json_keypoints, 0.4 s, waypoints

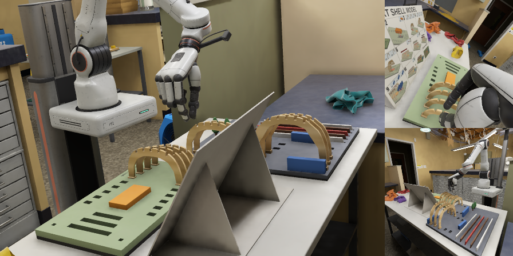R 582 -79 182, 13 -6 -99, 7 -99 7, 0, tips 22 51 176, 23 82 178, 9 62 105, -14 57 94, -30 55 84. Base. Camera 1503 -1082 575, -64 70 -31, 76 65 -10
{"arm": {"points": [566.4, -71.5, 300.6, 581.6, -69.3, 181.1, 583.0, -89.2, 182.6], "thumb": [21.8, 51.4, 176.0], "index": [22.7, 81.7, 177.8], "middle": [8.8, 62.2, 105.3], "ring": [-13.9, 57.1, 93.8], "little": [-30.5, 55.4, 84.3]}, "base": [0.0, 0.0, 0.000]}

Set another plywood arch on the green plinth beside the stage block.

{"arm": {"points": [590.8, 21.7, 295.5, 594.3, 25.4, 175.2, 595.9, 5.2, 176.4], "thumb": [21.6, 51.7, 176.0], "index": [22.6, 81.5, 177.8], "middle": [8.7, 62.5, 105.0], "ring": [-13.7, 56.9, 93.3], "little": [-30.4, 55.7, 83.7]}, "base": [-0.1, 0.0, 0.000]}
